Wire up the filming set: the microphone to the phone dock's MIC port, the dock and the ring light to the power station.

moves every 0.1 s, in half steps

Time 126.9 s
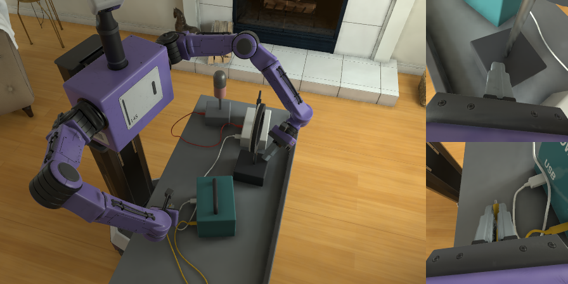C549 R457775413507573568599506484010e408666364 L545767459437560451439501579000e528681524

R520496585498544501500
R523496583498546501500
R526494579498544501500
R529492578498544501500
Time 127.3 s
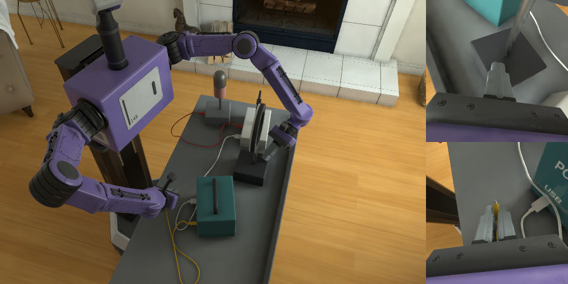C549 R460774428525574563590506457010e408666364 L545767459437560451439501579000e528681524

R533492573497544499500
R536492569496544500500
R539492566496544500500
R543492561497544499500
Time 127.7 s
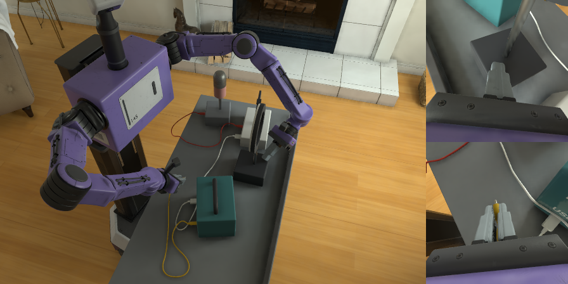C549 R466772441540575552575505434010e413670364 L545767459437560451439501579000e528681524

R547494556497546499500e557552507
R551494552497546499500e570550519
R556496547497544499500e578548530
R559498545498544497500e582546537
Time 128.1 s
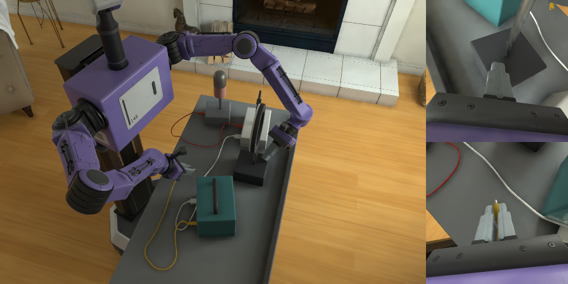C549 R474771451553576537554504416010e425678367 L545767459437560451439501579000e528681524

R562502539498544497500e583544548
R563504536498544497500e584540556
R565508530498544497500e579536559
R566510528500544496500e574534567
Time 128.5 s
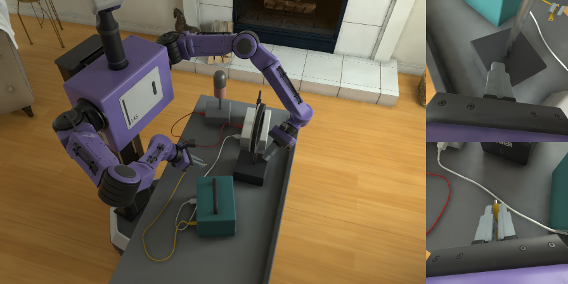C549 R485772457563575520529501404010e440686376 L545767459437560451439501579000e528681524

R565512523500544496500
R566514521500544496500
R567514518500544496500
R569516517500544496500
